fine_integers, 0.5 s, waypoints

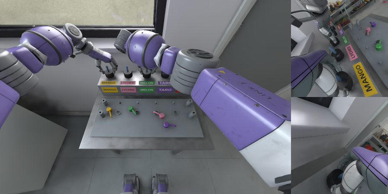R 625 -7 145, 1 0 -100, 42 -91 1, 45, tips 15 16 124, 20 76 125, 3 76 126, -12 70 122. L 620 216 144, 0 1 -100, -14 99 1, 45, tips 15 -16 125, 22 -76 126, 4 -76 125, -13 -70 122. Base. Head 0 55. Camera 156 0 547, 57 0 -82, 0 -100 0
62527,-665,14499,30635,6791,122,4486,1518,1584,12443,2042,7571,12542,264,7570,12553,-1222,6968,12159,62018,21586,14432,-2162,31318,85,4531,1546,-1590,12458,2169,-7631,12589,421,-7612,12540,-1251,-6969,12155,0,0,0,7,9607

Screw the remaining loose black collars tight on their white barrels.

62327,-665,14499,24502,19668,-4,5241,1415,1285,12450,2037,7949,12541,309,7987,12550,-1224,7371,12161,62018,21386,14432,-12690,28772,34,5183,1511,-1389,12460,2175,-8080,12565,420,-7960,12539,-1254,-7625,12159,-8,16,1,-9,9602
